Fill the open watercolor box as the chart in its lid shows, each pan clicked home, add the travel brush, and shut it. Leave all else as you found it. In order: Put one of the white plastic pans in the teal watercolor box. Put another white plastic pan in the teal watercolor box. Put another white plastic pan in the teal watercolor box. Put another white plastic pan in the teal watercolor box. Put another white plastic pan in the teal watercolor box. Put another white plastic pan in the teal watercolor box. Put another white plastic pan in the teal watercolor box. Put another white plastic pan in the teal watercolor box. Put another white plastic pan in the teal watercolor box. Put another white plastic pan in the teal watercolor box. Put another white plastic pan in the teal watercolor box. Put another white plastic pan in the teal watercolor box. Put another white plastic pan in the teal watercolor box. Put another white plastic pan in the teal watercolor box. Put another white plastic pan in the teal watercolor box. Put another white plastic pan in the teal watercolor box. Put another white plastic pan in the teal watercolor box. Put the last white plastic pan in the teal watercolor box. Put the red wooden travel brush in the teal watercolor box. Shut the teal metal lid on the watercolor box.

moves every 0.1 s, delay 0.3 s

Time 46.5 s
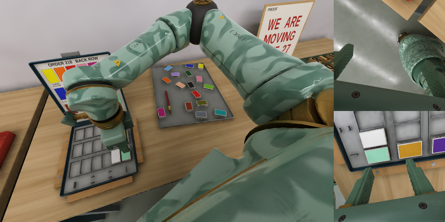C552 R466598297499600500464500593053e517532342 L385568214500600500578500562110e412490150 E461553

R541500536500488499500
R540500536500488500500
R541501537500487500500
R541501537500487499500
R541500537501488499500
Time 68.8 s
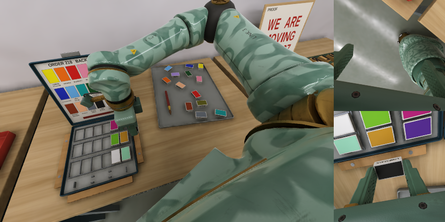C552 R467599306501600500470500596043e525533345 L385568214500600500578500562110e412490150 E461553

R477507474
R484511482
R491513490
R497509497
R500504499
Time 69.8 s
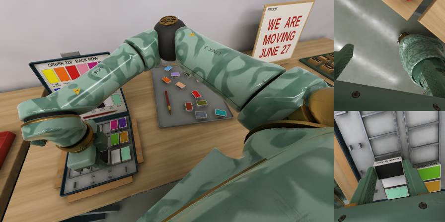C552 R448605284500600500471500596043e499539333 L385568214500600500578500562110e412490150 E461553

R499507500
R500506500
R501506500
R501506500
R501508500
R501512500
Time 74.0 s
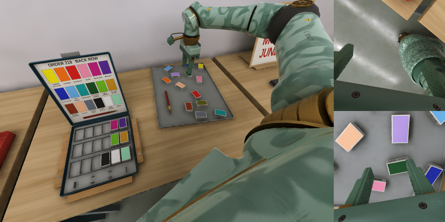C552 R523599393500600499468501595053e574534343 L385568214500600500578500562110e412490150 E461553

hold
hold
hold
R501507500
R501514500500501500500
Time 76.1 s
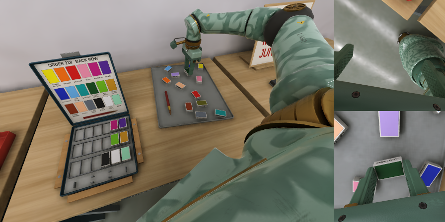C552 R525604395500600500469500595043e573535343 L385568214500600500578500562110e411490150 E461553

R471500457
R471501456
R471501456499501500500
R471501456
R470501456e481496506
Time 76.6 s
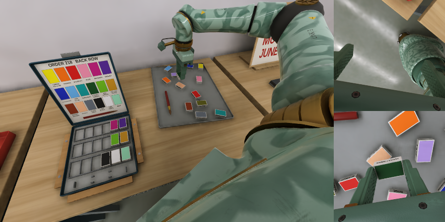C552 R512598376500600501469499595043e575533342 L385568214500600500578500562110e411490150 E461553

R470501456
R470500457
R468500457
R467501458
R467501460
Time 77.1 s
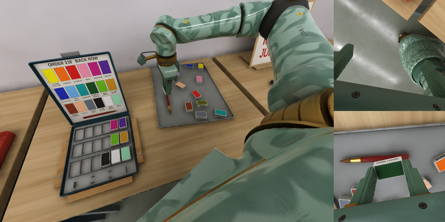C552 R496598352500600500470500595043e566531345 L385568214500600500578500562110e412490150 E461553

R465500460500501500500
R464501462
R462501463
R462500465
R461500466
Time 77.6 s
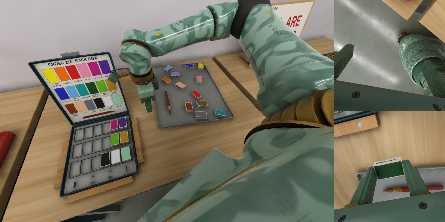C552 R477598329501600500470500595043e545531348 L385568214500600500578500562110e412490150 E461553

R462501467
R463501469
R467503473500501501500
R474507478
R482510485
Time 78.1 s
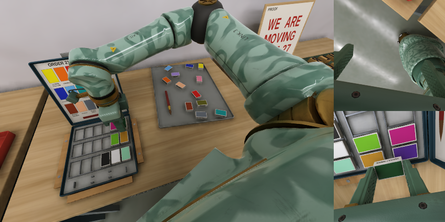C552 R456599310501600500471500596043e518533343 L385568214500600500578500562110e412490150 E461553

R491512493
R497509498
R499504500
hold
hold
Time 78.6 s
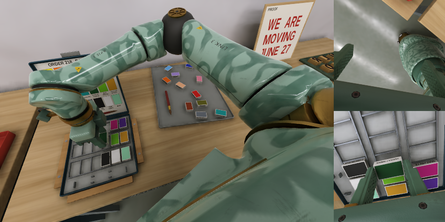C552 R443603299501600500471500596043e504536336 L385568214500600500578500562110e412490150 E461553

hold
hold
hold
R501499500
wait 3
R501503500
R501507500
R501507499
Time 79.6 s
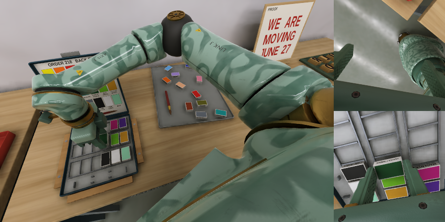C552 R443604299500600500471500596043e504537336 L385568214500600500578500562110e412490150 E461553

R500506499
R500506500
R501506500
R501508500
R502511500
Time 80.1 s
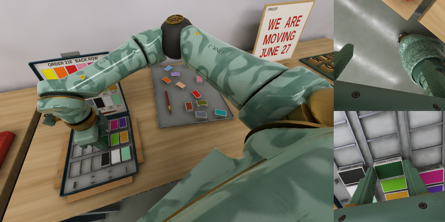C552 R443608299501600500471500596043e503539336 L385568214500600500578500562110e412490150 E461553

R502512500500500500500
R502512501
hold
hold
R501506500
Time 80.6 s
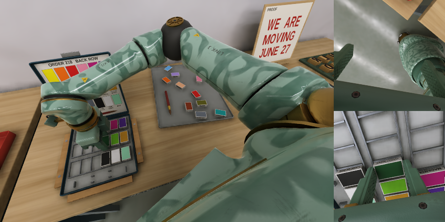C552 R443609300499600500471500596043e503540336 L385568214500600500578500562110e411490150 E461553

R501501500500500499510
R501500500
hold
hold
R500497500
R500490500
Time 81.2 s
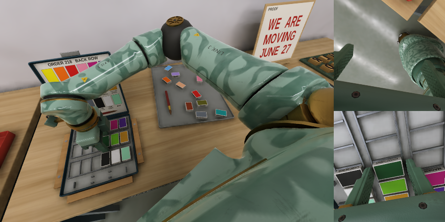C552 R443609299500600500471500596053e504540336 L386568214500600500578500562110e412490150 E461553

R502482501
R510477508
R519475517500501500500
R529483526500503500500
R537493532500504500500
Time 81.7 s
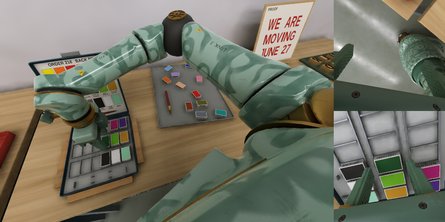C552 R444604300500600500471500596053e504537336 L385568214500600500578500562110e412490150 E461553

R539499534500504500500
R539500535500505499500
R539500535500505499500
R539500535500505499500
R540500535500505499500
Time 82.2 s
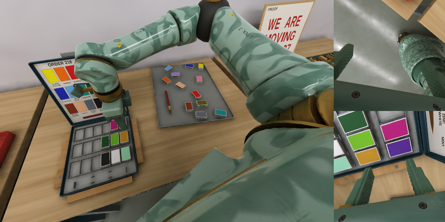C552 R462598316499600500477499597053e524532345 L385568214500600500578500562110e412490150 E461553

R539500534500505499500
R538500534500505500500
R539500534500505500500
R539500534500505499500
R538500534501505499500
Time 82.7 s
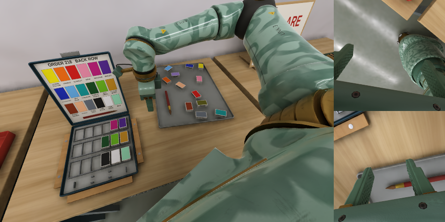C552 R483598335500600500487500599053e551532348 L385568214500600500578500562110e412490150 E461553

R538500535501505500500
R539500535500505500500
R539500534500505499500
R538499534500505499500
R539499535501505499500
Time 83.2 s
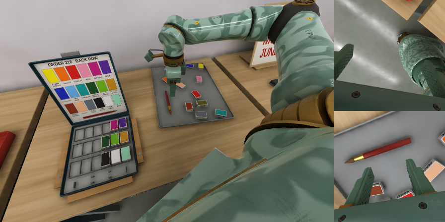C552 R503598352499600500496500600053e574533343 L385568214500600500578500562110e412490150 E461553

R539500535501504500500
R536500533500504500500
R534501531500503499500
R529503526501502499500e505500497
R522506520e503499498
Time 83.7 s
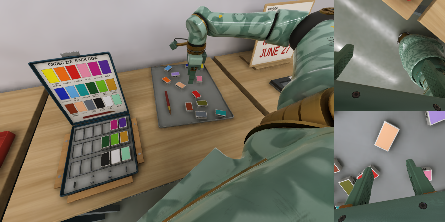C552 R526598373499600500505500600053e587536337 L385568214500600500578500562110e412490150 E461553

R513509512
R507511506
R503507502
hold
hold
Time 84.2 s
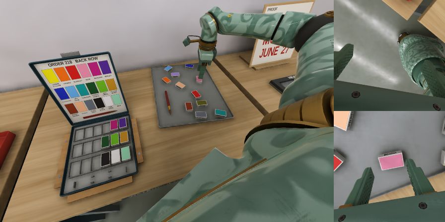C552 R538601384500600500508500600053e590537335 L385568214500600500578500562110e412490150 E461553

hold
hold
R499499500
hold
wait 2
R500508500500501500500
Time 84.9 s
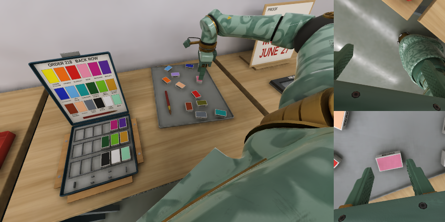C552 R539603385500600500508500600053e590537335 L385568214500600500578500562110e412490150 E461553

R500515500
R501515500
R501511500
R500505500
hold
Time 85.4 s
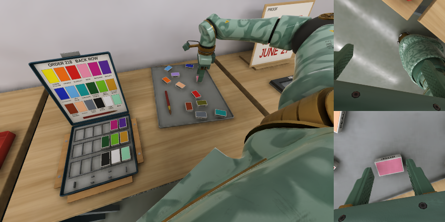C552 R539607385500600500509500600053e589538335 L385568214500600500578500562110e412490150 E461553

hold
R500499499500500500477
hold
R501500500
hold
R500498500
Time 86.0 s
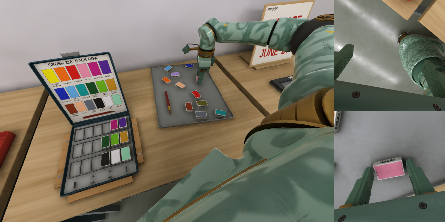C552 R539609385500600500509500600043e589539336 L385568214500600500578500562110e412490150 E461553

R500491500
R498483498
R491476491
R482474483500499500500
R472483474500497500500
R466494468499496500500
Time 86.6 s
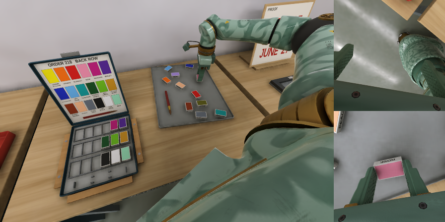C552 R538605385500600500509500600043e589538335 L385568214500600500578500562110e412490150 E461553

R463499465499496500500
R463500465499495500500e484493509
R463501464500495501500
R462500464500495501500
R463500465499495500500
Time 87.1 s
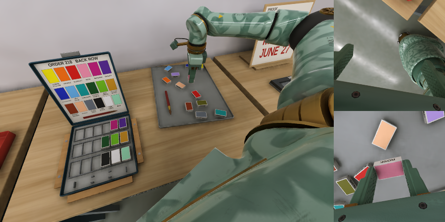C552 R523598371500600500504500600043e586536337 L385568214500600500578500562110e412490150 E461553

R462501466499495500500
R462501465500495501500
R463500465500495501500e465496510
R463500465500495501500e462496509
R463500466499495500500e459497507
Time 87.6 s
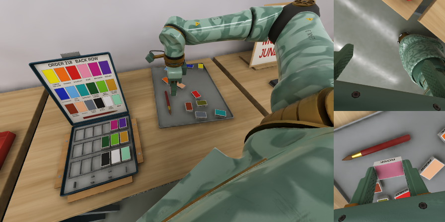C552 R502599351501600500494500600043e572534344 L385568214500600500578500562110e411490150 E461553

R462500466499494500500
R461500467500495501500
R459500468500495501500
R458501470500495500500
R456501475500495501500
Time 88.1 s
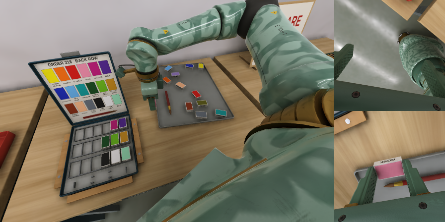C552 R481598332501600500484500599043e550531348 L385568214500600500578500562110e412490150 E461553

R455500480500495501500
R455500486500496501500
R456501492500497501500
R462505496500498501500
R472509498
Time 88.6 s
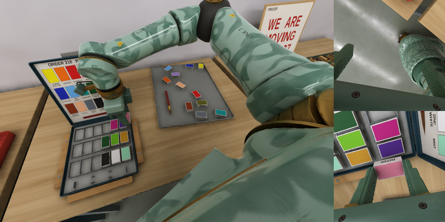C552 R457599317501600500474500597043e522532344 L385568214500600500578500562110e412490150 E461553

R483511500
R493511501
R498507501
hold
hold
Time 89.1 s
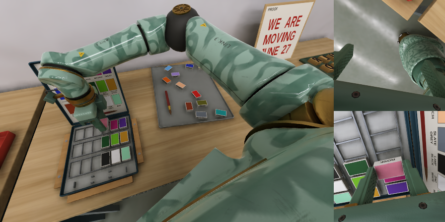C552 R439603314500600500471500596043e506535337 L385568214500600500578500562110e412490150 E461553

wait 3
R501499500
hold
hold
R501503500
R501506500
R501507500
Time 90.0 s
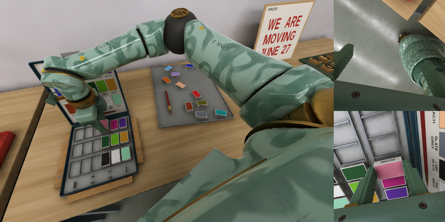C552 R439604314500600500471500596043e506536337 L385568214500600500578500562110e412490150 E461553

R500506500
R500506499
R501506499
R501509500
R502512501
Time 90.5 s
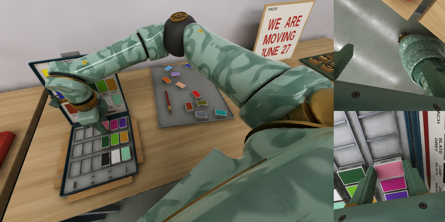C552 R439608314500600500471500596043e506538337 L385568214500600500578500562110e412490150 E461553

R502513501
hold
hold
hold
R501506500
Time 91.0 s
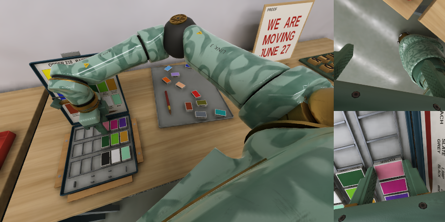C552 R438609315499600500471499596043e505539338 L385568214500600500578500562110e411490150 E461553

R501501500500500499510
R501500500
hold
hold
R500497500
R500490500
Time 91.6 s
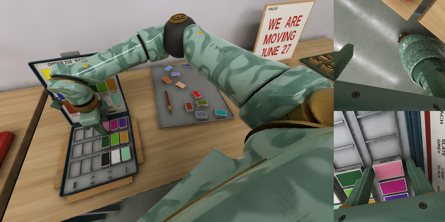C552 R439609314500600500471500596053e506539337 L386568214500600500578500562110e412490150 E461553

R503481500
R516476502500496500500
R529475505500492500500
R539484506499488500500
R544494507499483499500
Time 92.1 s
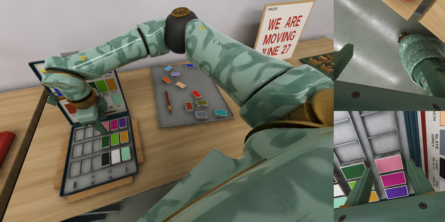C552 R440603314500600500470500596053e506536337 L385568214500600500578500562110e412490150 E461553

R545499507500481499500
R544500507500481499500
R544500507500481499500
R544500507499481500500
R545500507499481500500
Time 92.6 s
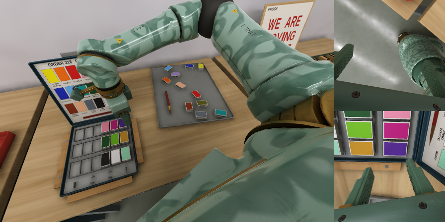C552 R462597318500600500445499583053e525530345 L385568214500600500578500562110e412490150 E461553

R545500507500481499500
R544500506500481499500
R544500506500481499500
R545500507500481499500
R544500507499481499500
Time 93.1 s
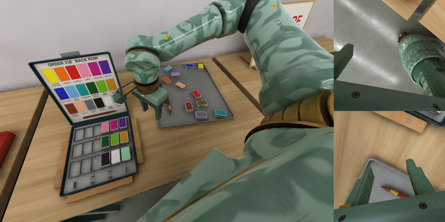C552 R486598322499600500419499559053e549528347 L385568214500600500578500562110e412490150 E461553

R544500507499482499500
R545500507500481499500
R545500507500482500500
R544501507500484500500
R539504505500488499500
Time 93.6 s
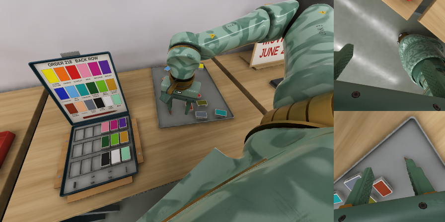C552 R510598325500600500404500526053e577530341 L385568214500600500578499562110e412490150 E461553

R533507505500492499500
R522510504
R513511502
R505507501
hold
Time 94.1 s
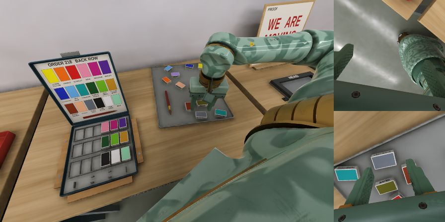C552 R530600329499600500400499504053e602541325 L385568214500600500578500562110e412490150 E461553

R501500500
hold
R500501499
R499507498
R498514498
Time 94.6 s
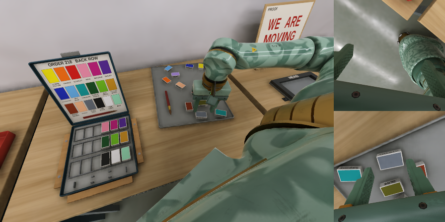C552 R533602329500600500400500504053e604543322 L385568214500600500578500562110e412490150 E461553

R499514498
R500511499
hold
hold
R500500500
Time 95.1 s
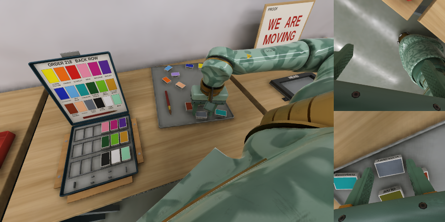C552 R532608328500600500400500504053e603543323 L385568214500600500578500562110e412490150 E461553

R500500499500500500477
hold
hold
hold
R500495500
R500487501
